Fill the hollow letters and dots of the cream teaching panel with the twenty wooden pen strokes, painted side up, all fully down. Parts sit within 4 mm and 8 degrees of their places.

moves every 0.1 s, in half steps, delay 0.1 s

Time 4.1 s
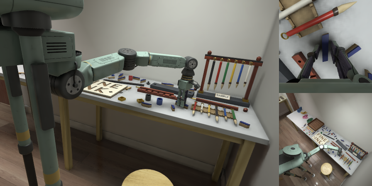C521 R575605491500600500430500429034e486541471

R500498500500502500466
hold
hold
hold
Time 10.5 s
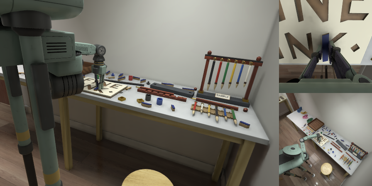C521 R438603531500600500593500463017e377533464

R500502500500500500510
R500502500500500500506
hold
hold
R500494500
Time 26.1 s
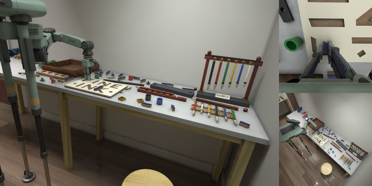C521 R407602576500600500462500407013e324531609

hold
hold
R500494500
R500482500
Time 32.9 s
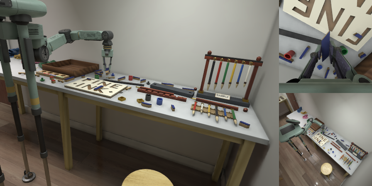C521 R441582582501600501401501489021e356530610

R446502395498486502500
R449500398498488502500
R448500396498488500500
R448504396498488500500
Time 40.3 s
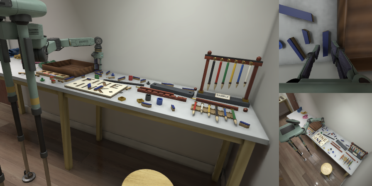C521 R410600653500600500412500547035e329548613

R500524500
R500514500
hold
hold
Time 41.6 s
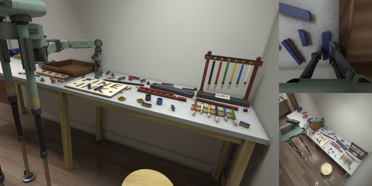C521 R410605653500600500412500547017e329550613

hold
R500486500
R500472500
R500446498
R501426494
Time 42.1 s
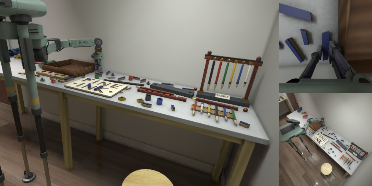C521 R410601653500600500412500547017e329549613

R504416472500498500500
R507424446
R512446419500498500500e486454491
R516474401500496500500e484458491
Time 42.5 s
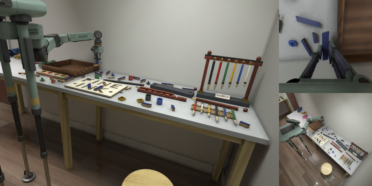C521 R411584646500600500411500546017e329541612

R516494393e487476493
R516500391498496502500e493490496
R516502393
R518500391496498499500
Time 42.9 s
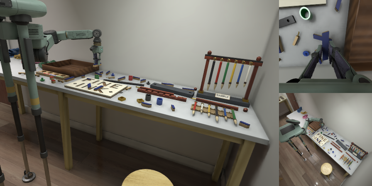C521 R414583624500600501410499543017e326534610

R518500391498496500500
R516500389498496500500
R518500389
R518502391498498500500
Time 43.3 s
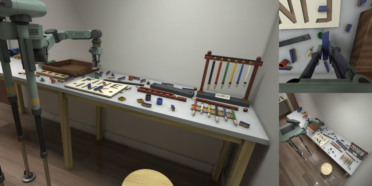C521 R418582601500600501409500542017e328532610

R518504391498496500500
R516508393498496500500
R516524403
R512542421498498500500
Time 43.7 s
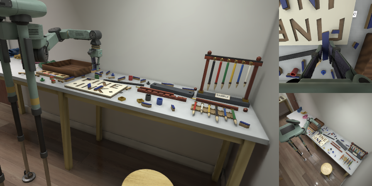C521 R422584578500600501408500539017e336529610

R508556453
R504558480498498500500
R500544498
R500530500
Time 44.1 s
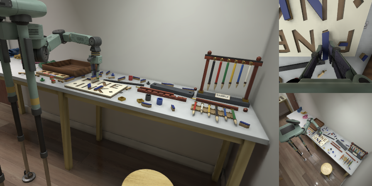C521 R423595570500600500408500538017e343532611

R500516500
R500510500
hold
R500502500
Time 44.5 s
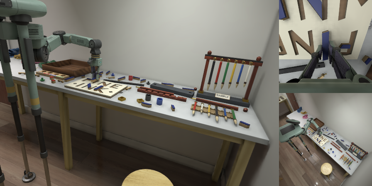C521 R423598570500600500408500538017e343534612

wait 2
R502506500
R502510500
R502510500
R500508500
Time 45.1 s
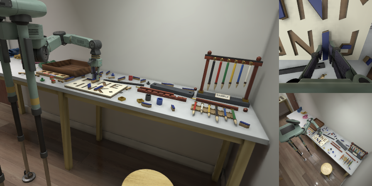C521 R423600570500600500408500538017e343535612

R500508500
R500508500
R500508500
R500508500
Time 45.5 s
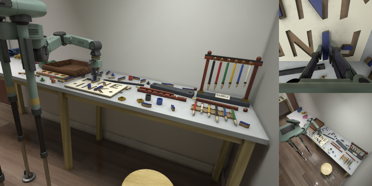C521 R423601570500600500408500538017e343536612

R500508500
R500506500
hold
hold
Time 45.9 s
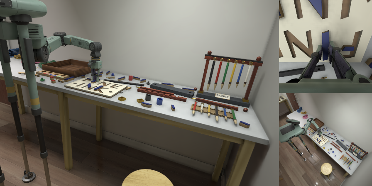C521 R423603570500600500408500538017e344536612

R500502500500500500510
R500502500500500500506
hold
hold
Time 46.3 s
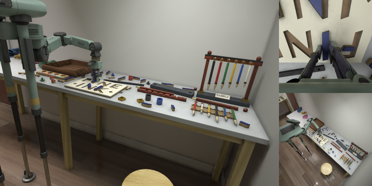C521 R423603570500600500408500538023e344536612

R500492500
R500480500
R499460504500498500500
R502438511500496500500
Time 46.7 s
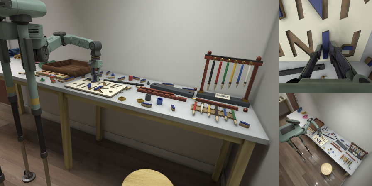C521 R423600570500600500408500538023e343536612

R505432534500494500505
R509442565500492500500
R512462590500490500500
R515482605500490500500
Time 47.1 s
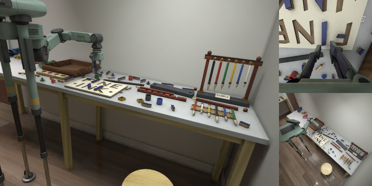C521 R425588579500600500406500534028e340530611

R517496609500490500500
R517502609502490500500
R519500610502490500500
R517502606502490500500
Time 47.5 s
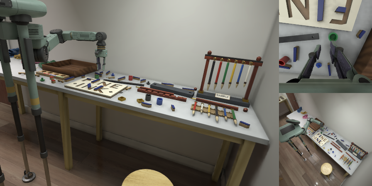C521 R428586602500600499404500526028e338532611

R517502608502490500500
R517502609502490500500
R517502608502490498500
R516506601502490498500
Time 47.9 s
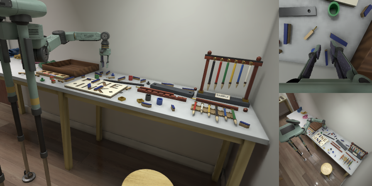C521 R431586625500600499402500519028e342534612

R512520582502492500500
R509536555502494500500
R505542527
R502532509
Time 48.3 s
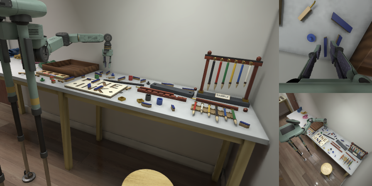C521 R433591640499600499401500514028e348537612

R502520500
R500512500
R500506500
R500504500
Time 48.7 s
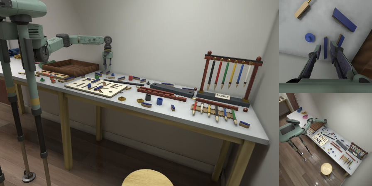C521 R434595641500600500401500514028e348539612

hold
hold
hold
R500510500
R500520498
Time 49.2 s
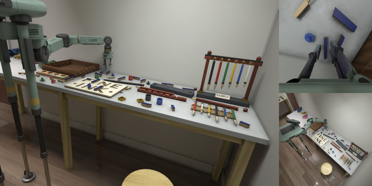C521 R434596640500600500401500514028e348539613

R500532498
R500534500
R500530502
R500524500
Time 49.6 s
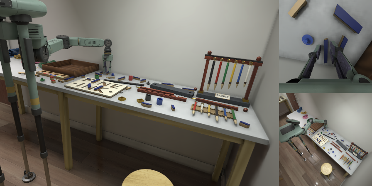C521 R434602640500600500401500514028e348542613

hold
R500504500
hold
R500500500500498500472
hold
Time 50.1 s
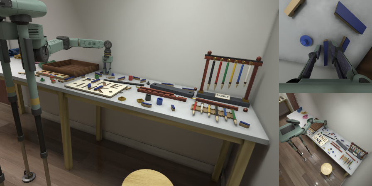C521 R434604640500600500401500514028e348544613

hold
hold
hold
hold
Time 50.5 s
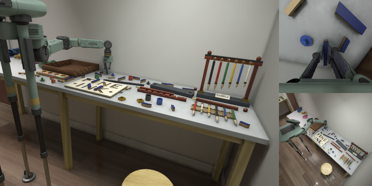C521 R434604640500600500401500513012e348544613

hold
hold
hold
hold
R500486500
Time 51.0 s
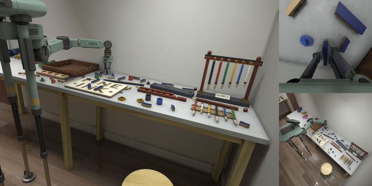C521 R434604640500600500401500513012e348544613

R500470500
R498448500500494500500
R498434498500484500500
R500436492500472500500
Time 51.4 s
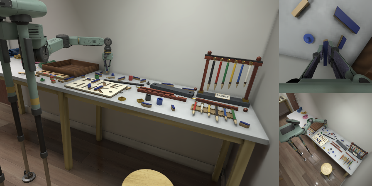C521 R434597640500600500401500510012e348541613

R499446484500464500500
R499458473500462500500
R497466463500462500500
R497474454500460500500
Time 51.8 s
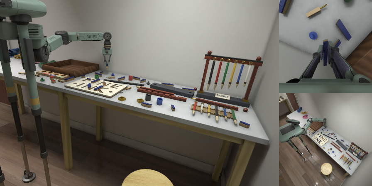C521 R433586636500600500401500484012e347534612

R498484451498460500500
R498492451498462500500
R496498448498462500500
R497500446500460500500
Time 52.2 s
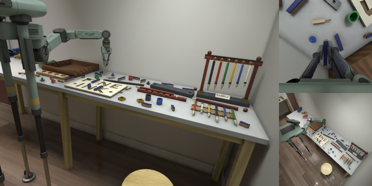C521 R433583626500600500410500457012e344530611

R497498446500460500500
R499498447500460500500
R499500447498460500500
R496502448498462502500
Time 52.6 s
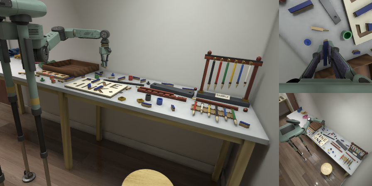C521 R432583614500600501426501433012e342527610

R496500448498462500500
R497500446500460500500
R497500446500460500500
R498500449498462500500e502492498
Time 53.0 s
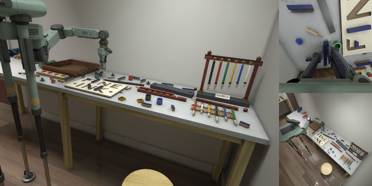C521 R432583603500600501448501415012e341523609

R498500449498460500500e505512505
R496500448498460500500e507512504
R497500446500462500500e507496497
R497498446500462500500e509492498
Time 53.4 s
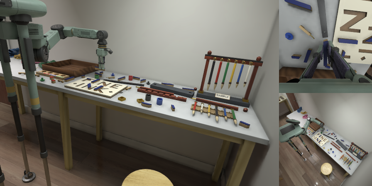C521 R431583592500600500474500403012e342523609

R498500449500460500500e511510504
R496500448498460500500e514510503
R498500449498462500500e513494497
R497500446500460502500e517492497
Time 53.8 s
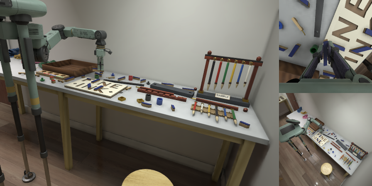C521 R430583581501600500502500400012e344524609

R497500446500460502500e522510502
R497500446498460500500e520510502
R497500446498460500500
R496500448500460500500e522488494
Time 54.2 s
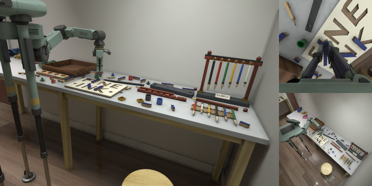C521 R430583570500600500531500405012e348524609

R497500446500460500500e529508500
R498500449500462500500e529508500
R499500447498460500500
R497502446498460500500e529488489
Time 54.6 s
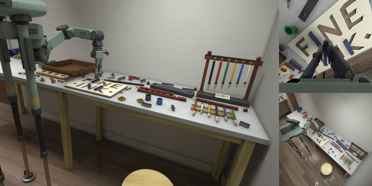C521 R429583558500600500557500418012e353523608

R496502448500462500500e533508497
R496506448500462500500e536508495
R498512451498460500500e535500491
R499520455498460500500e534506493
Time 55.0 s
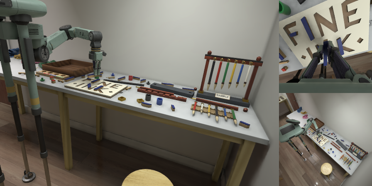C521 R429584547500600501577500437012e360523607

R498528461500462500500e535522499
R499536473500470500500e526524501
R498538487498476500500
R499532496498484500500
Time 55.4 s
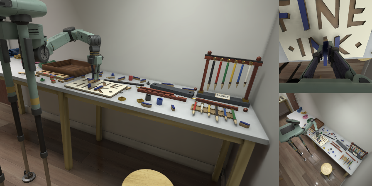C521 R429590540500600500591500458012e366525606

R500524500
R500516500
R500510500
R500506500
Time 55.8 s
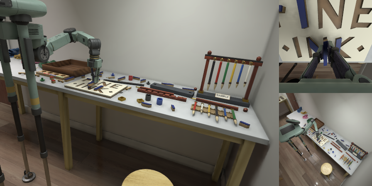C521 R428595540500600500593499462012e367527606

hold
hold
hold
R500504500
R502510500
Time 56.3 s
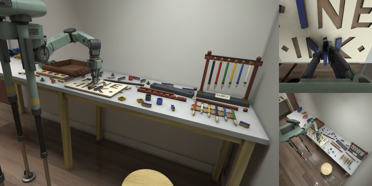C521 R429595540501600500593499462012e367527606

R502514500
R500516500
R498514500502500500500
R498512502
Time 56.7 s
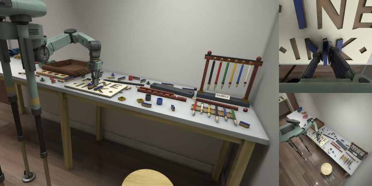C521 R429598540500600500593500462012e368528607

R498508502
R498508502
R500508500
R500508500
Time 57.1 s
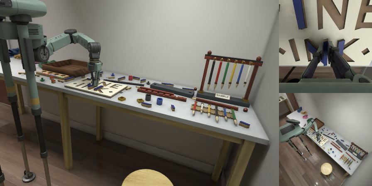C521 R428600540500600501593500462012e368529607

R500508500
R500510500
R500508500
R500504500
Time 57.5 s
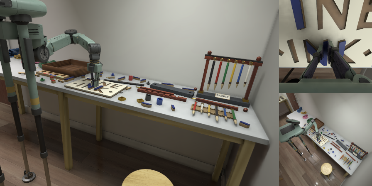C521 R428602540500600501593500462012e368530607

R500502500
hold
hold
R500502500500500500510
R500502500500500500506
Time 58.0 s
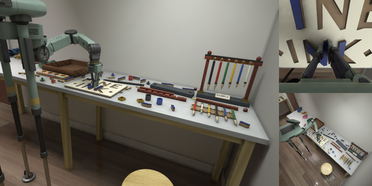C521 R428603540500600500593500462012e368530607

hold
hold
R500494500
R500484500
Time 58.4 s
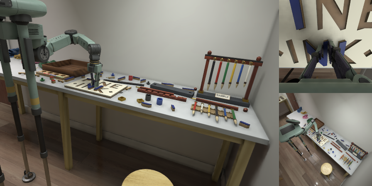C521 R428603540500600500593500462018e368530607

R500470500
R500452500
R500442500500500500512
R500444500
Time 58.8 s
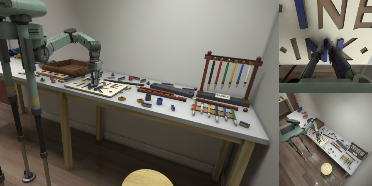C521 R428597540500600500593500462018e367527606

R500456500e496488497
R500472500
R500486500
hold
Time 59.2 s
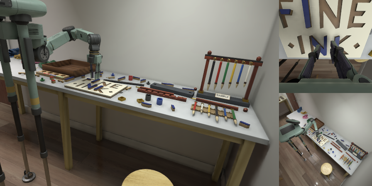C521 R428587540500600500593500462030e366524606

hold
hold
B500499500
B501496500
B501492500
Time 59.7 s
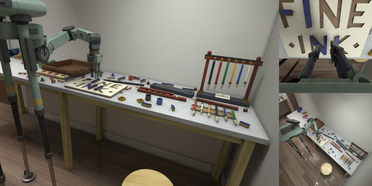C521 R428586540500600500593500462030e366524606

B502487500
B503483500
B504478500
B504474500
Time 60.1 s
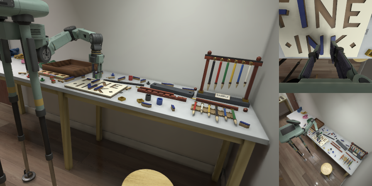C521 R433586538500600500593500462030e370524604

B505471500
B505468500
B506465500
B506462500
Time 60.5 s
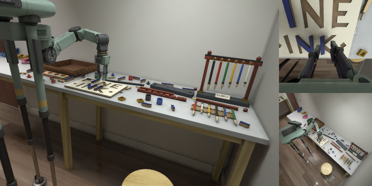C521 R444586534500600500593500462030e382524599

B507459500
B507457500
B508456500
B508456500
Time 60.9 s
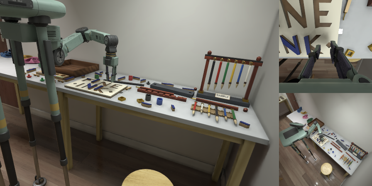C521 R460586527500600500593500462030e397524593

B508455500
B507454500
B507454499
B507455499
